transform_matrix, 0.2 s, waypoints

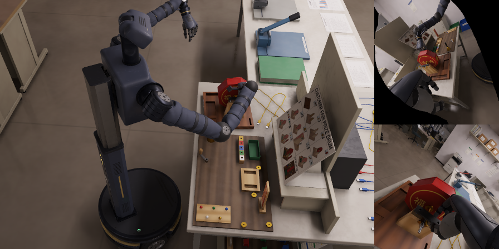R 632 -46 183, 6 11 -99, 41 91 12, 6, tips 15 32 124, 16 61 125, 7 45 64, -10 42 57, -22 41 52. L 553 446 297, -4 -4 -100, -9 100 -4, 15, tips 15 -26 124, 15 -69 126, 7 -44 74, -10 -40 66, -22 -39 59. Base. Camera -324 -1239 1535, 32 61 -73, 89 -45 2
right matrix: -0.911 0.408 0.059 0.632 0.412 0.905 0.107 -0.046 -0.010 0.121 -0.993 0.183; gripper: 0.006; thumb: 0.015 0.032 0.124; index: 0.016 0.061 0.125; middle: 0.007 0.045 0.064; ring: -0.010 0.042 0.057; little: -0.022 0.041 0.052
left matrix: -0.995 -0.090 -0.045 0.553 -0.088 0.995 -0.040 0.446 0.048 -0.036 -0.998 0.297; gripper: 0.015; thumb: 0.015 -0.026 0.124; index: 0.015 -0.069 0.126; middle: 0.007 -0.044 0.074; ring: -0.010 -0.040 0.066; little: -0.022 -0.039 0.059
base: 0.000 0.000 0.000

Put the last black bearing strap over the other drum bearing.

right matrix: -0.915 0.401 0.051 0.631 0.404 0.909 0.101 -0.046 -0.006 0.113 -0.994 0.183; gripper: 0.000; thumb: 0.016 0.039 0.122; index: 0.016 0.055 0.124; middle: 0.007 0.044 0.065; ring: -0.011 0.042 0.057; little: -0.021 0.041 0.052
left matrix: -0.995 -0.090 -0.044 0.553 -0.088 0.995 -0.040 0.446 0.048 -0.036 -0.998 0.297; index: 0.014 -0.068 0.126; little: -0.021 -0.039 0.059
